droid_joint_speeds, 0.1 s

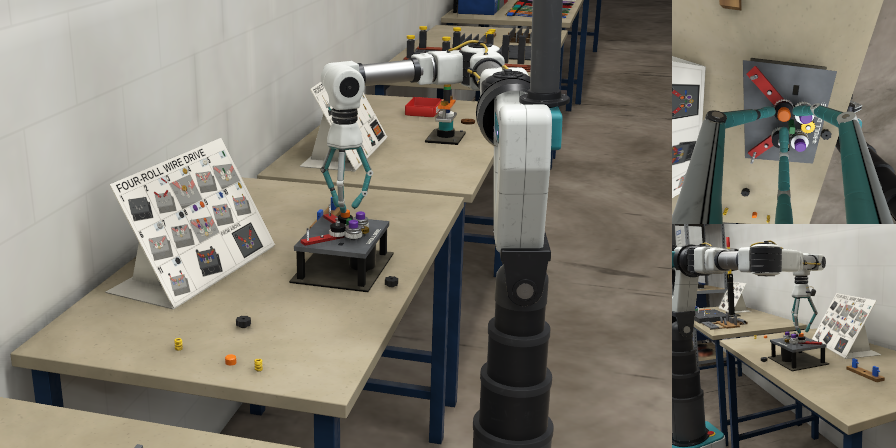R joints 88 89 -88 112 -91 89 59, 383 -418 150, 0 0 -100, -82 58 0, 31, tips 0 -22 199, 19 11 199, -19 11 199. Torso joints 367. Base. Camera 187 1787 927, 9 -93 -35, -100 -10 -1

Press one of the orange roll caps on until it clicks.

[-0.01, 0.00, 0.00, 0.01, -0.01, -0.01, 0.01, 0.92, 0.000, 0.046, 0.000, -0.042, -0.026, 0.000, 0.042, -0.026, 0.000, 0.000, 0.000, 0.000, 0.00]
